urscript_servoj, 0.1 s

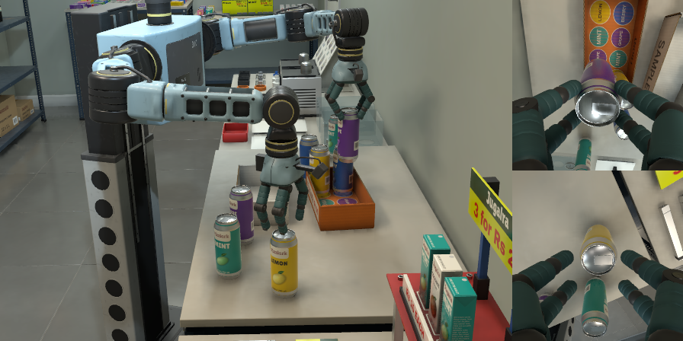R joints 100 67 -104 86 -86 86 -60, 502 -407 164, 0 0 -100, -19 -98 0, 47, tips 19 -32 130, 19 31 131, -19 31 131, -19 -32 131. L joints 96 18 -85 75 -86 98 -97, 527 58 245, 0 0 -100, -90 -43 0, 32, tips 19 24 130, 19 -24 130, -19 -24 130, -19 25 130. Torso joints 681. Base. Camera 849 -1466 699, -33 87 -36, 94 34 -3
servoj([1.7498, 1.1641, -1.8112, 1.5062, -1.4983, 1.4982, -1.0483]) # right
rq_move(147) # right
set_thumb([0.019, -0.032, 0.130]) # right
set_index([0.019, 0.031, 0.131]) # right
set_middle([-0.019, 0.031, 0.131]) # right
set_ring([-0.019, -0.032, 0.131]) # right
servoj([1.6797, 0.3224, -1.4813, 1.3094, -1.5062, 1.7155, -1.6972]) # left
rq_move(182) # left
set_thumb([0.019, 0.024, 0.130]) # left
set_index([0.019, -0.024, 0.130]) # left
set_middle([-0.019, -0.024, 0.130]) # left
set_ring([-0.019, 0.025, 0.130]) # left
set_torso([0.681])
set_base([0.000, 0.000, 0.0000])

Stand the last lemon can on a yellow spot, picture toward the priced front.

servoj([1.6903, 1.1580, -1.8255, 1.4975, -1.5137, 1.4279, -1.1110]) # right
rq_move(145) # right
set_thumb([0.019, -0.032, 0.131]) # right
set_index([0.019, 0.032, 0.131]) # right
set_middle([-0.019, 0.032, 0.131]) # right
servoj([1.5839, 0.3430, -1.5342, 1.3503, -1.5720, 1.6111, -1.6864]) # left
rq_move(215) # left
set_thumb([0.018, 0.014, 0.128]) # left
set_index([0.020, -0.004, 0.123]) # left
set_middle([-0.018, -0.004, 0.123]) # left
set_ring([-0.018, 0.004, 0.122]) # left
